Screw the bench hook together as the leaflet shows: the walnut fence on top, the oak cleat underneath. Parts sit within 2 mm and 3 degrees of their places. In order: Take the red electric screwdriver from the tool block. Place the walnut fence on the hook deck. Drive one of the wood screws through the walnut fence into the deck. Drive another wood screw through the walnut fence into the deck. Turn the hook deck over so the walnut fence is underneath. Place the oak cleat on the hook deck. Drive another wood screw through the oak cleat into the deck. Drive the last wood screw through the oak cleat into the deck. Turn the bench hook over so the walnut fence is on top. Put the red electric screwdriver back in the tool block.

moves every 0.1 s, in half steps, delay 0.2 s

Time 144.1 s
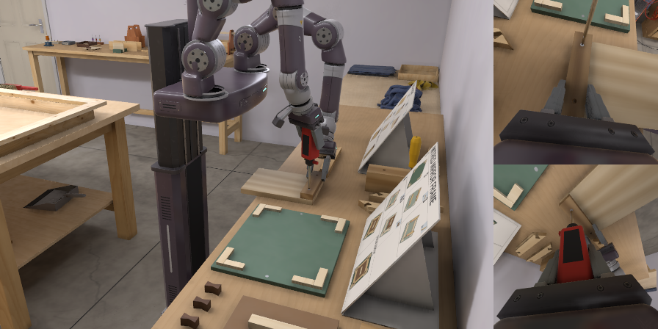C523 R550618563531592526436500577046e518498551 L557656583476575438407500537039e567544621

R502510496 L498502499500500500515
R501498498
R501482498 L498502499
R500464500 L497496501
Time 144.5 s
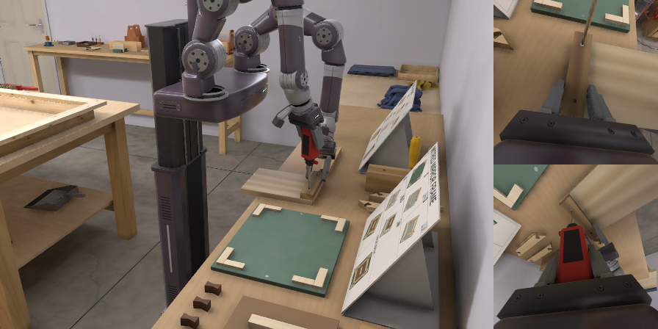C523 R550618563531592526436500577046e518498551 L557657583476575438407500537054e567544621

R497440501 L497484505
R495426502 L499472513
R497434503 L507460528
R499450502 L515456544
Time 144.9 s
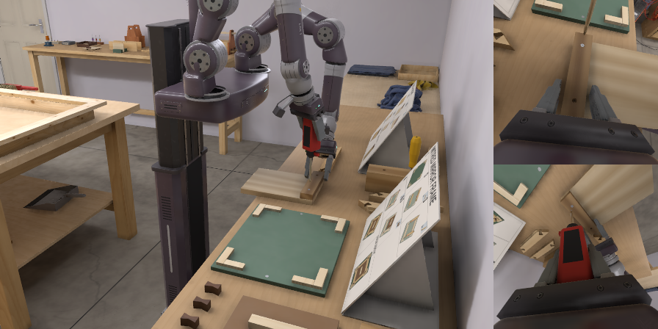C523 R550607562531592524438501578046e511488554 L557654584476575438407501537054e567541622

R500474500 L524460564
R500490500 L529466580
L532468588
L529468590502498501500
